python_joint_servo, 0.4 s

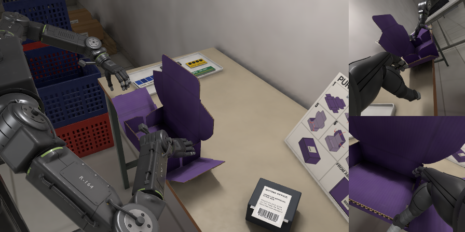R joints 40 57 -65 122 38 -49 74, 448 -116 63, -7 45 -89, 100 7 -5, 81, tips 15 -31 89, 18 110 90, 5 110 91, -12 112 87, -26 105 71. L joints 59 84 -84 103 148 -42 -81, 421 291 104, 4 -37 -93, -45 82 -35, 62, tips 13 -2 105, 17 -76 105, 3 -76 106, -11 -77 102, -23 -78 90. Torso joints 722. Base. Camera 126 -819 802, 35 72 -60, 89 -46 -3
right.servo_j([0.699, 0.998, -1.142, 2.137, 0.660, -0.862, 1.299])
right.gripper.move(0.081)
right.move_thumb(0.015, -0.031, 0.089)
right.move_index(0.018, 0.110, 0.090)
right.move_middle(0.005, 0.110, 0.091)
right.move_ring(-0.012, 0.112, 0.087)
right.move_little(-0.026, 0.105, 0.071)
left.servo_j([1.024, 1.458, -1.464, 1.804, 2.581, -0.740, -1.418])
left.gripper.move(0.062)
left.move_thumb(0.013, -0.002, 0.105)
left.move_index(0.017, -0.076, 0.105)
left.move_middle(0.003, -0.076, 0.106)
left.move_ring(-0.011, -0.077, 0.102)
left.move_little(-0.023, -0.078, 0.090)
torso.move(0.722)
base.move(0.000, 0.000, 0.000)

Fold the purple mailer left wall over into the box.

right.servo_j([0.674, 0.988, -1.150, 2.108, 0.640, -0.820, 1.298])
right.move_thumb(0.005, -0.028, 0.091)
right.move_middle(-0.016, 0.106, 0.091)
right.move_ring(0.006, 0.105, 0.089)
right.move_little(-0.026, 0.105, 0.070)
left.servo_j([1.079, 1.339, -1.558, 1.809, 2.616, -0.664, -1.471])
left.move_middle(0.004, -0.076, 0.106)
left.move_little(-0.023, -0.079, 0.091)
